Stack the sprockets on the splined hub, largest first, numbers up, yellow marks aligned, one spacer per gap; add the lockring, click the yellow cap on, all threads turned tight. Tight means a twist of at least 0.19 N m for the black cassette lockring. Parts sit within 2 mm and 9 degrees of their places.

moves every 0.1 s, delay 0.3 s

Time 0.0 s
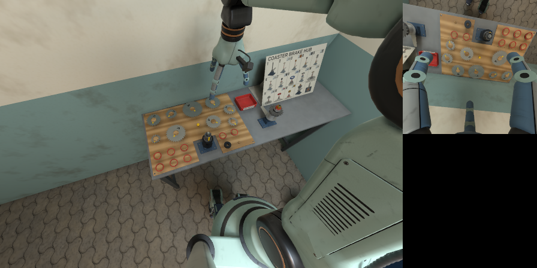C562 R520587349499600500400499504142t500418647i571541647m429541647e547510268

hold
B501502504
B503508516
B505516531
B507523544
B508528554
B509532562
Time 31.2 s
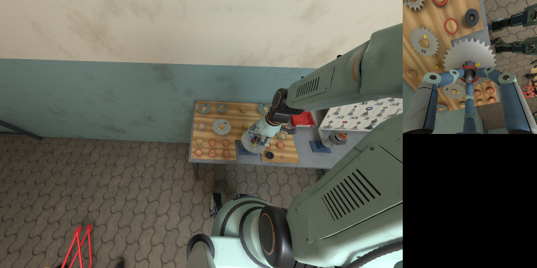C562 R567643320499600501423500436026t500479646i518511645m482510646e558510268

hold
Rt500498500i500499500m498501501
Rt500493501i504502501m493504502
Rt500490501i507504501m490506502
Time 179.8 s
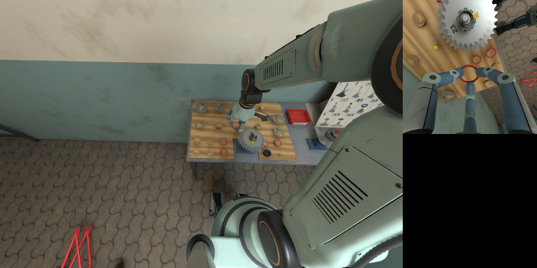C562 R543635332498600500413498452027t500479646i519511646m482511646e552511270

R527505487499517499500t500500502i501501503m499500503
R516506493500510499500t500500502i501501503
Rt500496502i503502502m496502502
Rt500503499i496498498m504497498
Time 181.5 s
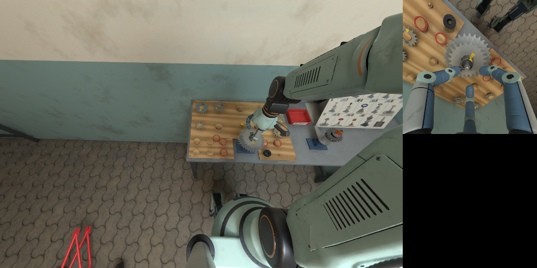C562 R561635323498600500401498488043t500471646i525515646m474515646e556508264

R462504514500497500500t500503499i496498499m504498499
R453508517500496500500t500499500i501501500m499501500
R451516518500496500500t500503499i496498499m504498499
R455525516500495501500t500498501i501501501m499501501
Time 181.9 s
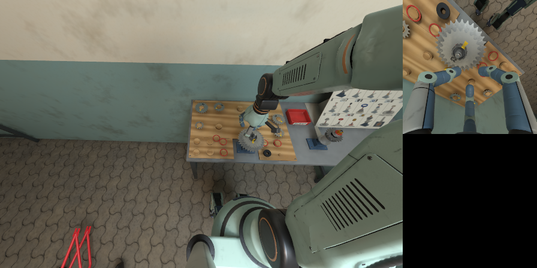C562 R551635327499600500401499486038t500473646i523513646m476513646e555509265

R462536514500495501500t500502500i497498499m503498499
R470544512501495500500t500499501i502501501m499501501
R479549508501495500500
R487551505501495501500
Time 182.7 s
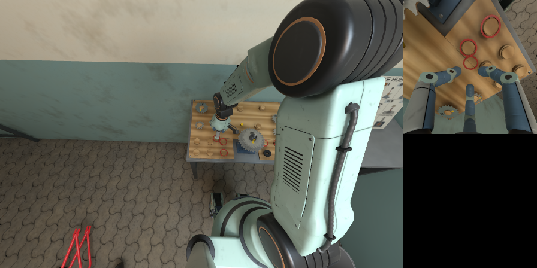C562 R523664336500600500404500473037t500473647i523513647m477514647e540526292

R500507500
hold
hold
hold
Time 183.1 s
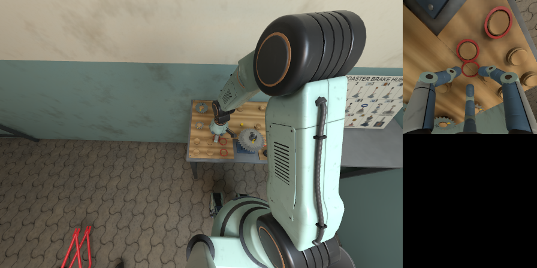C562 R523672337500600499404500472037t500473647i523513647m477514647e538532299

R501504498
R501507497501500501500
R501509498
R501508500
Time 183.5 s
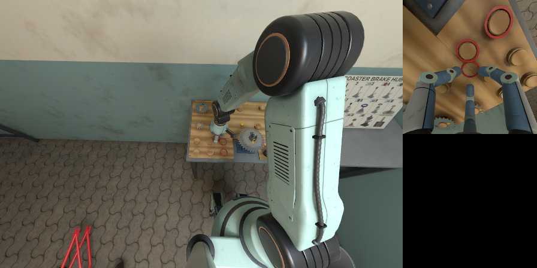C562 R522673337500600500404500472037t500473647i523513647m477514647e538533299

R500506500
R500504500
hold
hold
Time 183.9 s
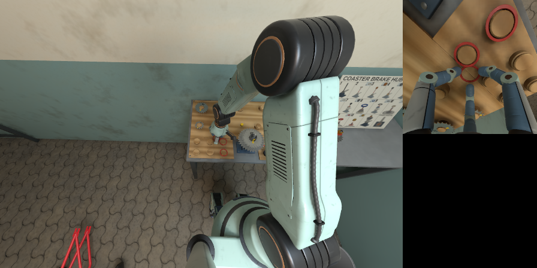C562 R523676336499600500404499472037t500473647i523513647m477514647e538534301

hold
R499500500
R499501500
hold
R500502500
hold
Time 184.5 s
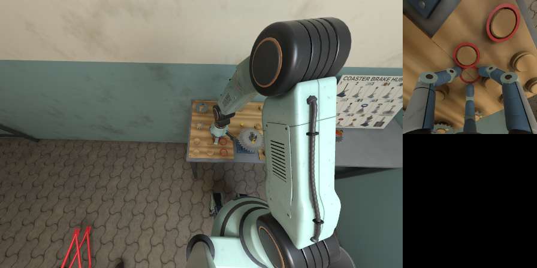C562 R523677336499600501404499472037t500473647i523513647m477514647e537535301

R500500500
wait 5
R500500500499500499500t500505500i496498500m504497500
Ri497498500m502498500
Rt500504499i494497498m506496498
Rt500506498i492495497m508495497
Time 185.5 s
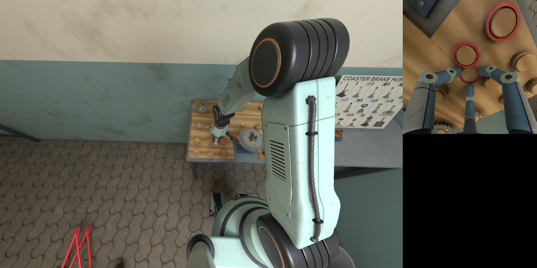C562 R523677336499600501404499472038t500473647i523514646m477514647e537535301

hold
hold
R500499501
R499496501
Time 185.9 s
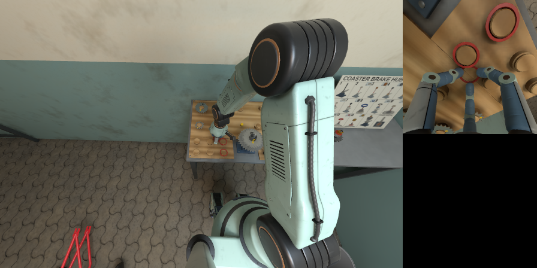C562 R523677336500600500404500472028t500478646i519511646m481511646e537535302

R499491501
R499486501
R500482501
R500477500
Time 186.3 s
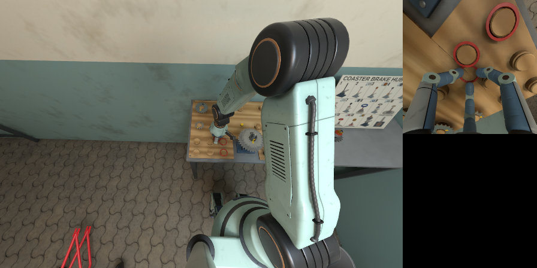C562 R523676336500600500404500472027t500478646i519511646m481510646e537535301

R501466500500502500500
R502454499500504500500
R508449497499505500500
R514451495499505500500
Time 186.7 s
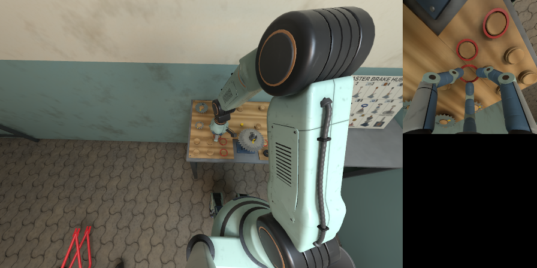C562 R522669336500600500404500472027t500478646i519511646m481510646e538530296

R524457492499505500500
R532462489499505500500
R539471486499505499500
R545479484499505499500
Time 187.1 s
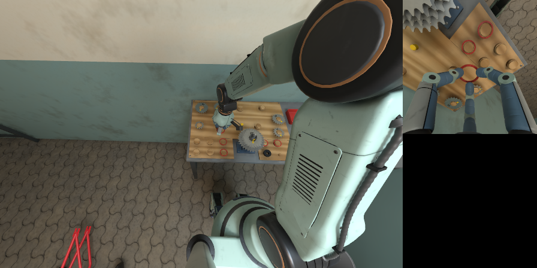C562 R526648335499600500402499478027t500478646i519511646m481510646e544518283

R548487483499505500500
R549494483500505500500
R546504484500505499500
R538512487499505499500
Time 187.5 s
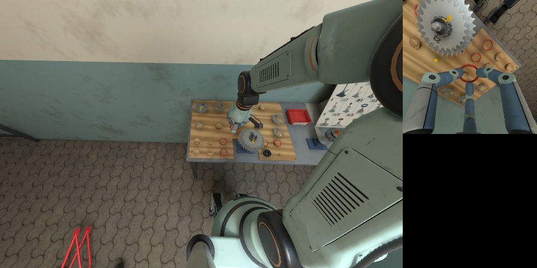C562 R542635330499600499401499486027t500478646i519511646m482510646e552510269

R523518492
R508519498
R501514500
R500508500
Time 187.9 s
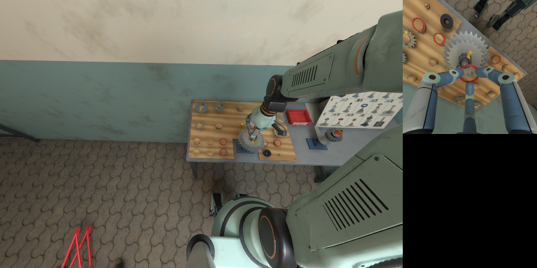C562 R561635323498600499400498493027t500478646i519511646m482510646e556509265

hold
hold
hold
R499501500500500499500
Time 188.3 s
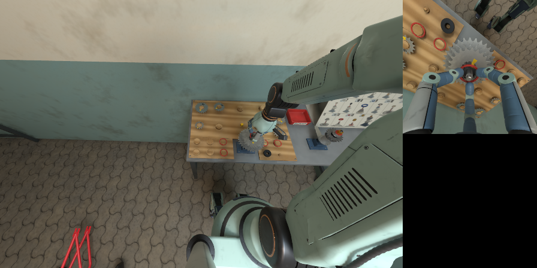C562 R563641323499600499400499494027t500478646i519511646m482510646e557510269

R498502501501500498500
R499503501
hold
R500501500
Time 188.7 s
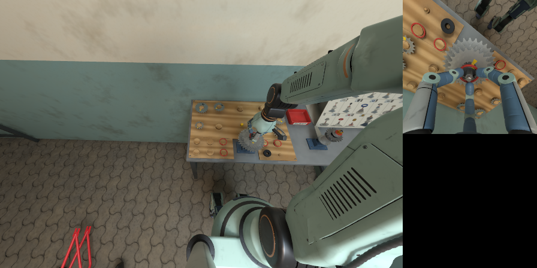C562 R563642323500600499400500494027t500478646i519511646m482510646e557511269

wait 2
R500501499
hold
R501501499
hold
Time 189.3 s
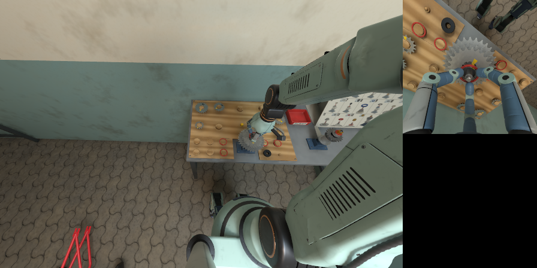C562 R563642323501600500400501494027t500478646i519511646m481510646e557511270

hold
hold
R499501500
hold
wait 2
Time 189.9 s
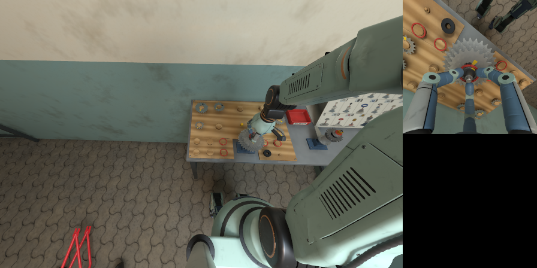C562 R563642323501600500400501494027t500478646i519511646m481510646e557511270

hold
R500501501
Rt500502499i497498499m503499499
Rt500497500i503501500m497502500
Rt500493500i506504500m493504500
Rt500492501i507504501m492505501
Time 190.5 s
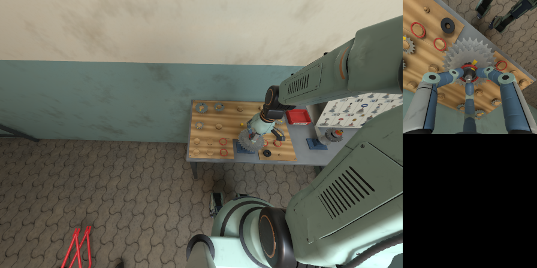C562 R563643323501600500400501494027t500478646i519511646m481510646e557511270

Rm495504501
Rt500498500
hold
hold
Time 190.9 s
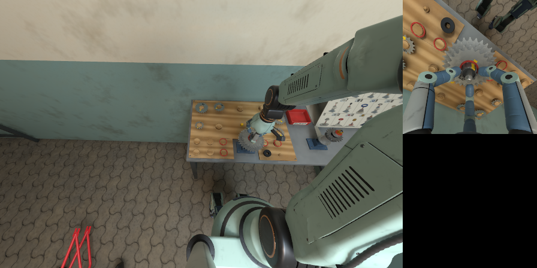C562 R563643323501600500400501494040t500471647i524514646m476514646e557511270

hold
R500494500t500488500i510506500m489506500
R499488500t500481500i516509500m483509500
R496482504t500483500
R490480511500501500500
R479487524500503500500
